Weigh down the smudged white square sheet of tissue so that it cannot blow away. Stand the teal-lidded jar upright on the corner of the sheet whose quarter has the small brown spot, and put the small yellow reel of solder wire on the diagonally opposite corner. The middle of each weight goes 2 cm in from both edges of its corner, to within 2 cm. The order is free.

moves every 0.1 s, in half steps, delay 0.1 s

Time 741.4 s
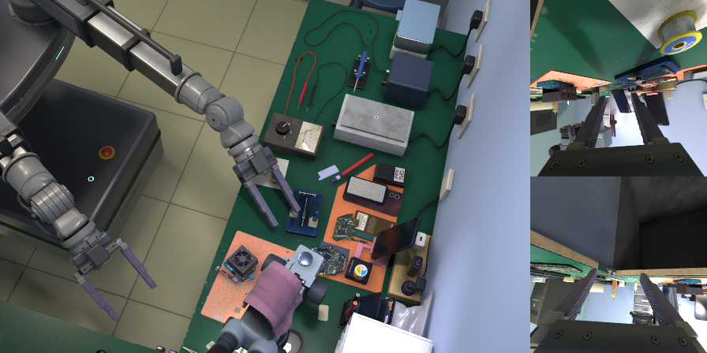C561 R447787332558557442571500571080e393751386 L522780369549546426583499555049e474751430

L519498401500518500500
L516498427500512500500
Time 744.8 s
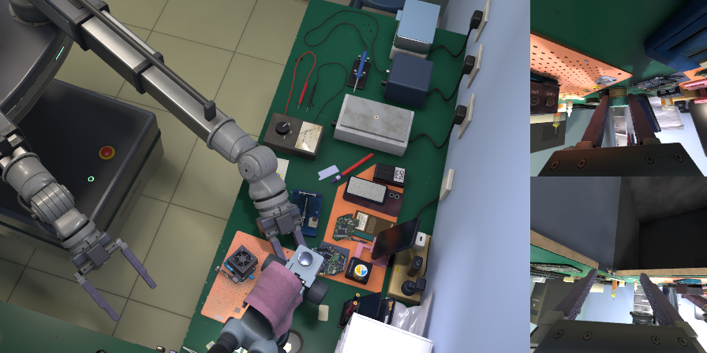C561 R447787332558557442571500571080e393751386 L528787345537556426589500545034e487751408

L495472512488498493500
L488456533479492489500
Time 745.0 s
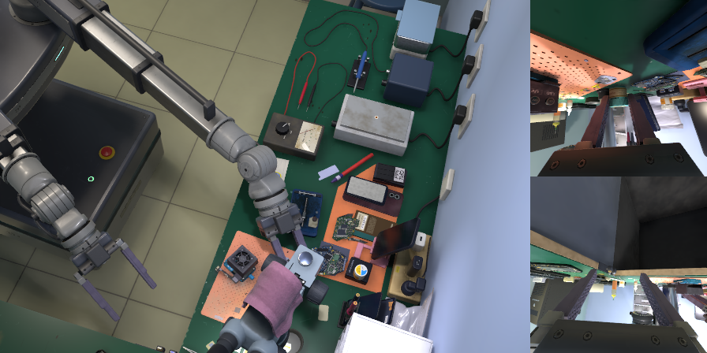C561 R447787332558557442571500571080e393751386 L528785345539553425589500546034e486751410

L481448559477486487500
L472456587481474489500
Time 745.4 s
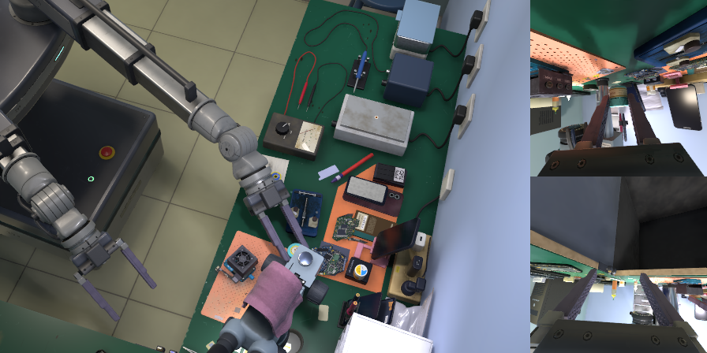C561 R447787332558557442571500571080e393751386 L524778360553542426581500558034e472751423

L466496624498460498500
L466498624500458500500
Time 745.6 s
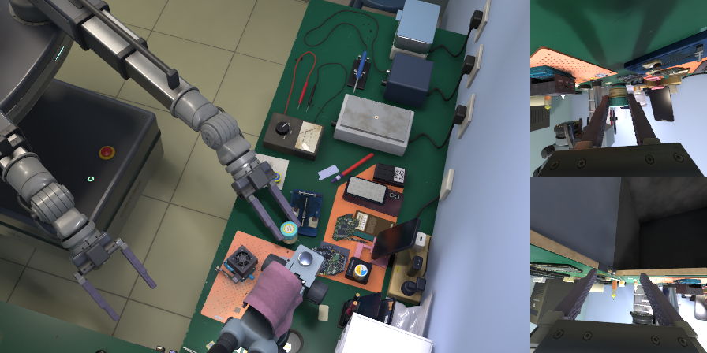C561 R447787332558557442571500571080e393751386 L520777372562541433573500568034e463751431

L466498626500458500500
L466498626500458500500
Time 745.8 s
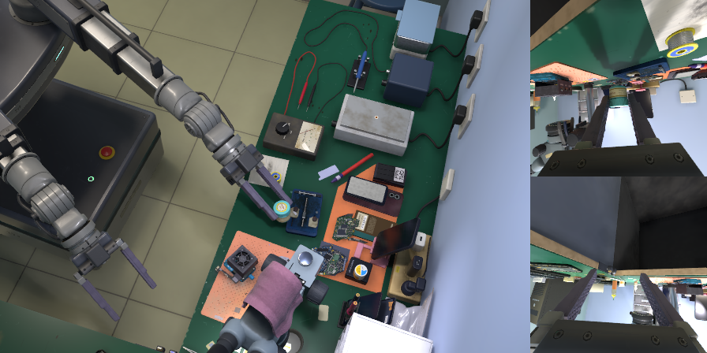C561 R447787332558557442571500571080e393751386 L517777384571541443563500578034e455751437

L466500626500458500500
L468504624500458502500
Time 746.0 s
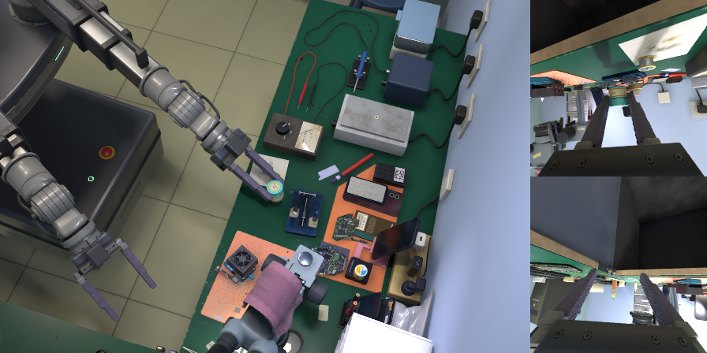C561 R447787332558557442571500571080e393751386 L514777396578541453552500585034e447751443

L470510618502460506500
L478524591505468512500
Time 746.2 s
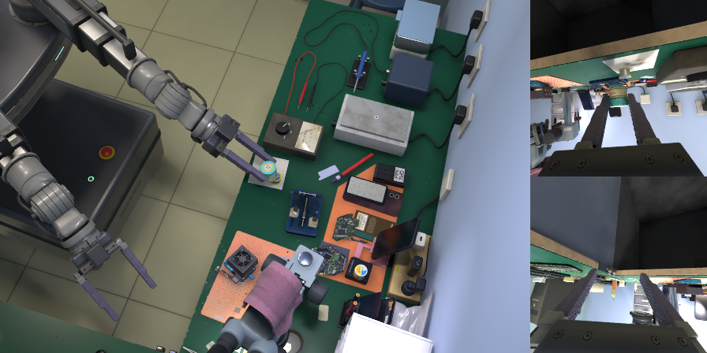C561 R447787332558557442571500571080e393751386 L511778407583543463540500591034e441751448

L487536559507480518500
L497538528507490520500
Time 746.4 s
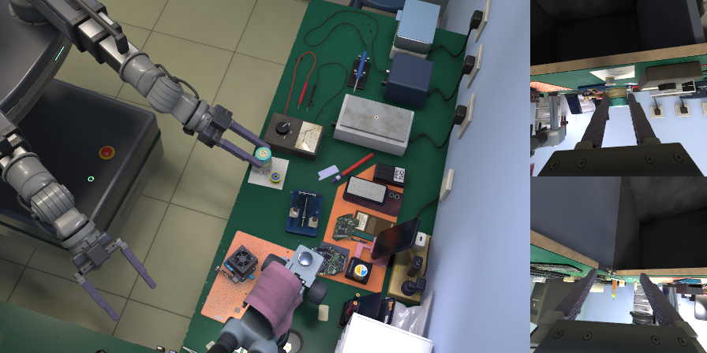C561 R447787332558557442571500571080e393751386 L509781414583548471533500594034e440751450

L501530512505496516500
L502520504504498510500
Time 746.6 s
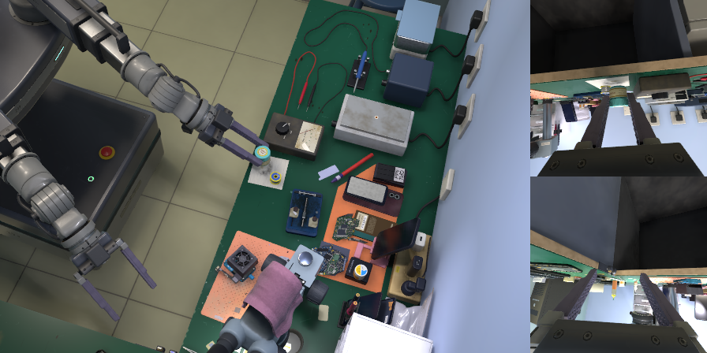C561 R447787332558557442571500571080e393751386 L509784415581553473531500595034e441751449

L500512500502500508500
L500506500
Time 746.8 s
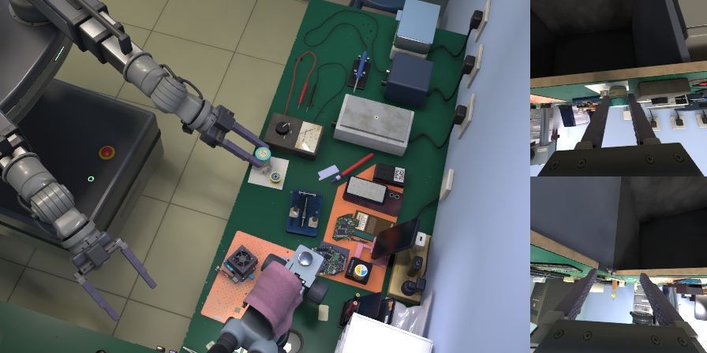C561 R447787332558557442571500571080e393751386 L509786415579555474531500595034e442751449

L500502500500500502500
hold
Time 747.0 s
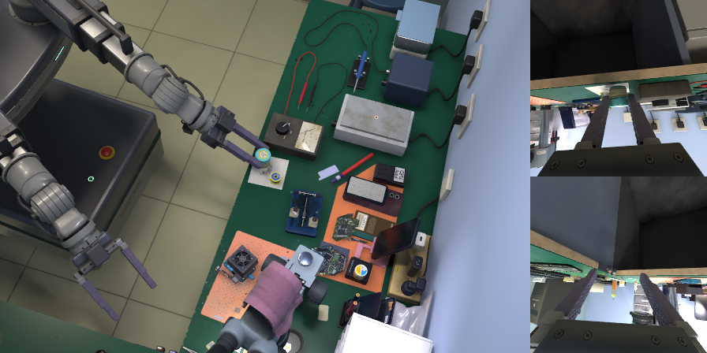C561 R447787332558557442571500571080e393751386 L509786415579556474531500595034e442751449

hold
hold
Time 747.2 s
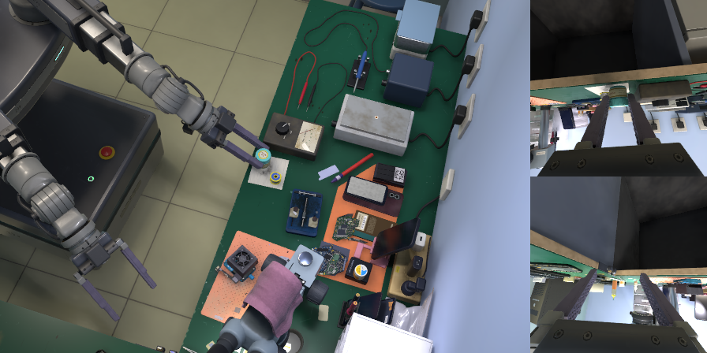C561 R447787332558557442571500571080e393751386 L509786415579556474531500595034e442751449

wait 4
L500500500500500500510
hold
hold
hold
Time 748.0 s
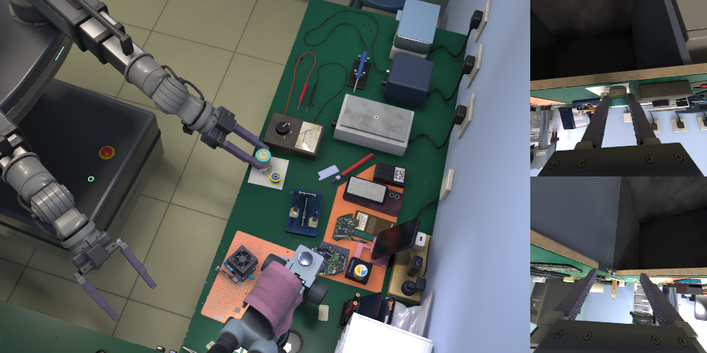C561 R447787332558557442571500571080e393751386 L509787415579556474531500595040e442751449

hold
hold
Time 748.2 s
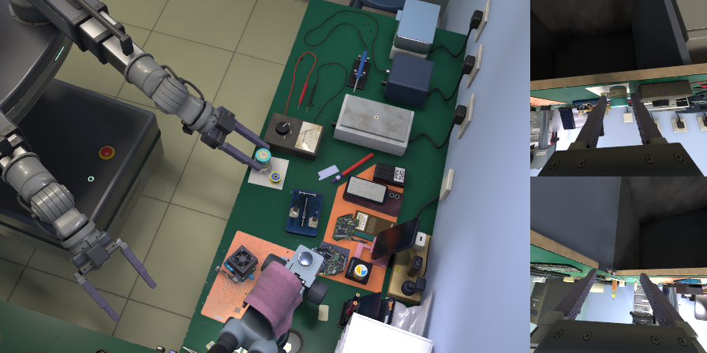C561 R447787332558557442571500571080e393751386 L509787415579556474531500595044e442751448

L494494502498500498500
L484484507498500492500
L469472512495500486500
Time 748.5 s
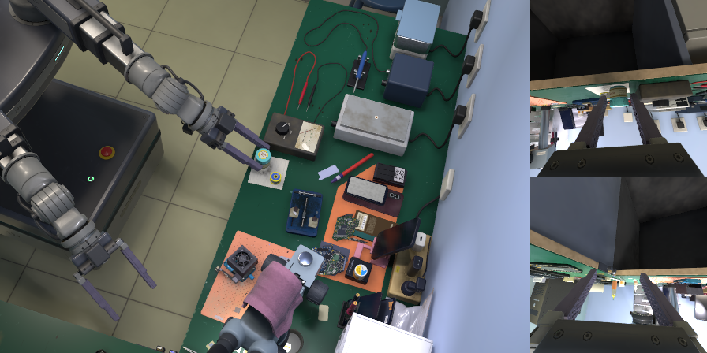C561 R447787332558557442571500571080e393751386 L509786415579555474531500595044e441751449

L453460516493500480500
L443452519493500476500
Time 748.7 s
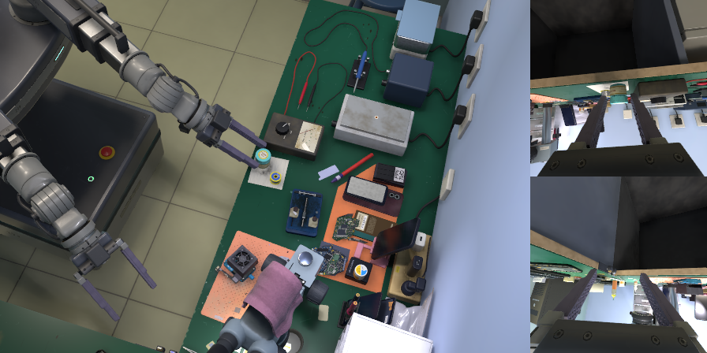C561 R447787332558557442571500571080e393751386 L505783416582551473531500595044e435751452

L443448519493500476500
L453456516493500478500
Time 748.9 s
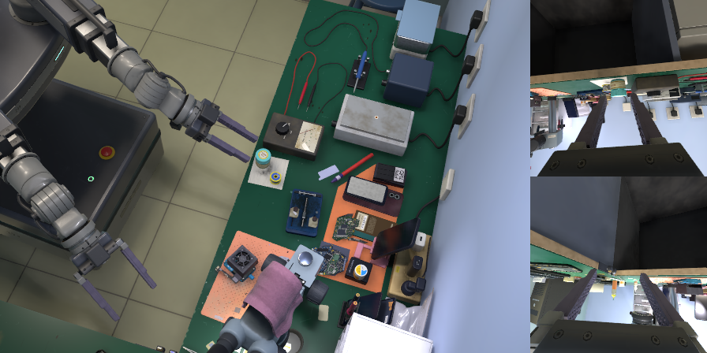C561 R447787332558557442571500571080e393751386 L500779418586544472531500595044e428751455

L465466512493500484500
L478478507496500490500
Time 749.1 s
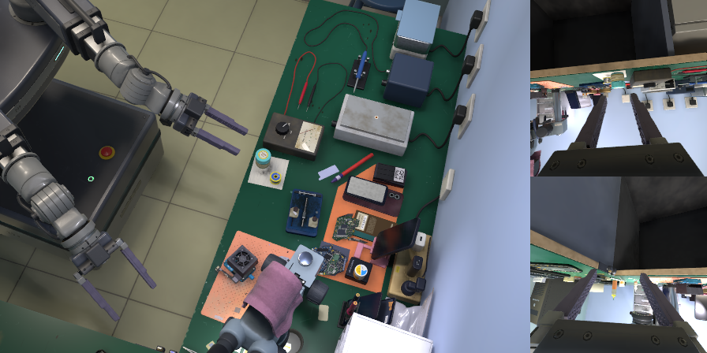C561 R447787332558557442571500571080e393751386 L495775420588538471531500595044e423751457

hold
hold
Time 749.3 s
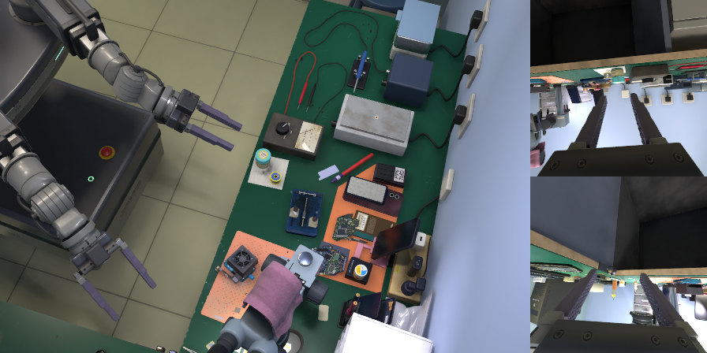C561 R447787332558557442571500571080e393751386 L493773420589535471531500595044e422751458

hold
hold
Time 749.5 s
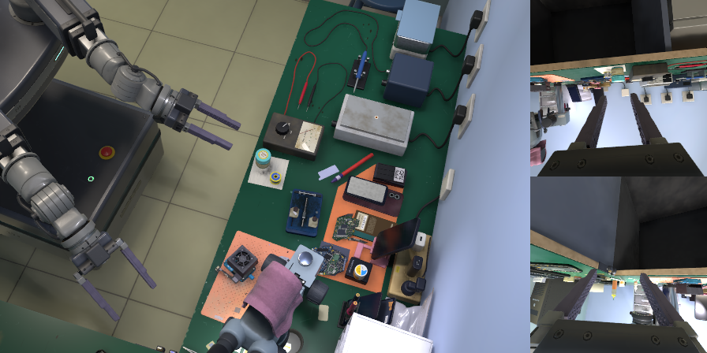C561 R447787332558557442571500571080e393751386 L493773420589534471531500595044e422751458

hold
hold
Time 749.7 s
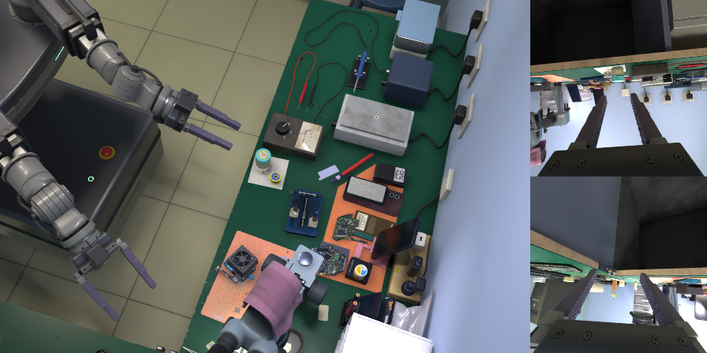C561 R447787332558557442571500571080e393751386 L493773420589534471531500595044e422751458

hold
hold
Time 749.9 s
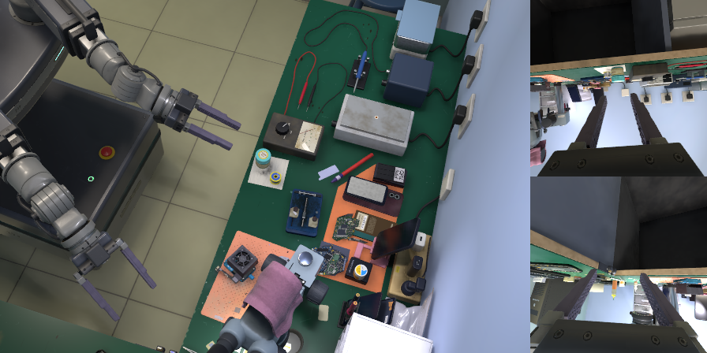C561 R447787332558557442571500571080e393751386 L493773420589535471531500595044e422751458

hold
hold
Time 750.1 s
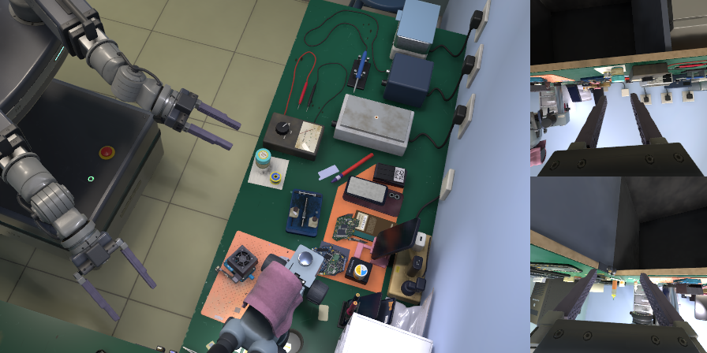C561 R447787332558557442571500571080e393751386 L493773420589535471531500595044e422751458

done
